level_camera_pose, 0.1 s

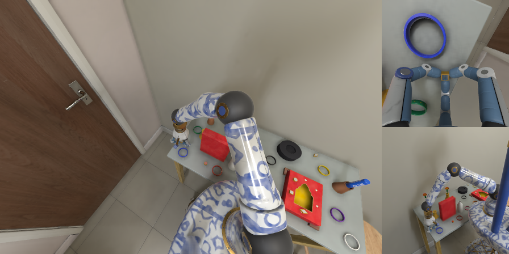R -56 767 401, -1 100 0, -72 0 69, 17, tips 0 -18 133, 14 8 133, -13 7 133. Base. Camera 767, 0 83 55, 100 0 0
R486692350499600500428500569017t500500500i500500500m500500500 B500500500

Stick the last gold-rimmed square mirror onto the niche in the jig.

R486692350499600500428500569001t500503498i496497497m503498497
